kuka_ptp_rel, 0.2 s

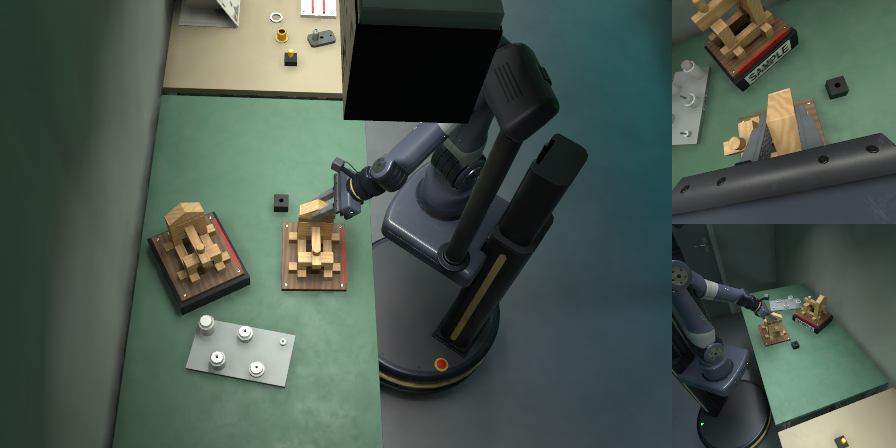R joints -71 5 122 -61 27 -96, 268 335 181, 56 42 -71, 60 -80 0, 30. Torso joints 505. Base. Camera -203 1100 1620, 24 -45 -86, -81 -58 8

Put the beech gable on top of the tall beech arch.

PTP_REL {A1 0.03, A2 0.06, A3 0.13, A4 -0.36, A5 -0.12, A6 0.38}
GRIP(17.3)
